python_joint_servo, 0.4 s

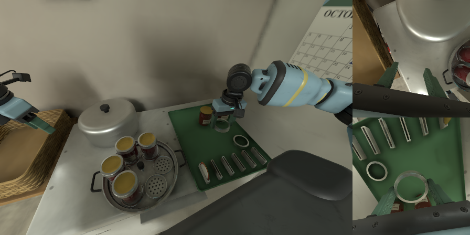R joints 115 72 -88 116 91 -92 -122, 431 -363 122, 1 0 -100, 24 97 0, 71. L joints 139 38 -115 80 -69 75 -6, 605 255 203, 13 -11 -99, -67 -74 -1, 58. Torso joints 432. Base. Camera 176 -34 498, 67 -30 -68, -41 -91 0
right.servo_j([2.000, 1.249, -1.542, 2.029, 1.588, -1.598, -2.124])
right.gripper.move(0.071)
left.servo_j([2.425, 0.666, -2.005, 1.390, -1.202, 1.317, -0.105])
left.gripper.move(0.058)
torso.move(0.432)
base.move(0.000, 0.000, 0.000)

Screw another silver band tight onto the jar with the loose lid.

right.servo_j([2.017, 1.071, -1.519, 1.699, 1.587, -1.640, -2.455])
right.gripper.move(0.061)
left.servo_j([2.429, 0.668, -2.004, 1.393, -1.202, 1.319, -0.104])
torso.move(0.431)
